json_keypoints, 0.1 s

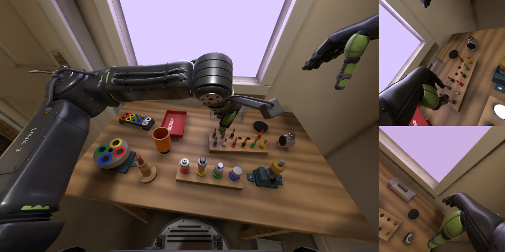R 440 -361 263, 0 0 -100, 100 0 0, 96, tips 15 -12 123, 21 106 124, 4 106 125, -13 107 122, -28 104 102. L 380 -117 116, -1 0 -100, -79 62 1, 9, tips 15 -29 125, 15 -64 126, 6 -44 74, -10 -40 66, -21 -39 60. Camera 102 -3 411, 70 0 -72, 0 -100 0
{"right": {"points": [440.1, -361.0, 383.5, 381.8, -360.8, 263.6, 497.8, -360.8, 263.3], "thumb": [14.9, -12.0, 123.1], "index": [21.1, 105.6, 124.2], "middle": [3.9, 106.3, 125.3], "ring": [-12.5, 106.7, 121.6], "little": [-28.1, 104.3, 102.2]}, "left": {"points": [380.9, -117.3, 235.7, 368.6, -107.9, 115.8, 391.8, -126.0, 115.6], "thumb": [15.2, -29.3, 124.6], "index": [15.2, -63.9, 125.6], "middle": [6.0, -43.7, 74.3], "ring": [-10.1, -40.0, 66.1], "little": [-21.3, -39.1, 59.6]}}

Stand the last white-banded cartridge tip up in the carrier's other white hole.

{"right": {"points": [440.1, -360.5, 383.6, 381.9, -360.4, 263.7, 497.9, -360.5, 263.5]}, "left": {"points": [376.9, -129.5, 222.6, 364.5, -120.1, 102.7, 387.8, -138.0, 102.5], "thumb": [15.4, -29.4, 124.6], "index": [15.3, -64.3, 126.0], "middle": [5.8, -42.9, 73.8], "ring": [-9.7, -40.1, 65.7], "little": [-21.5, -38.7, 58.8]}}
